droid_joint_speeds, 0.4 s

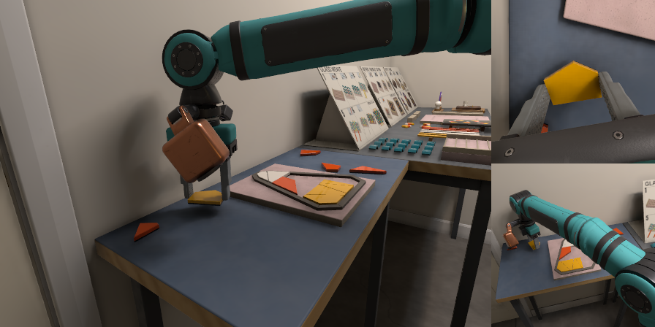R joints -46 25 72 0 83 -86, 651 603 38, 0 0 -100, -75 -66 0, 60. Camera 229 828 229, 77 -57 -29, -61 -79 -4

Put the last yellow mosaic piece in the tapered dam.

[0.12, -0.37, 0.49, 0.00, -0.12, 0.25, 0.54]
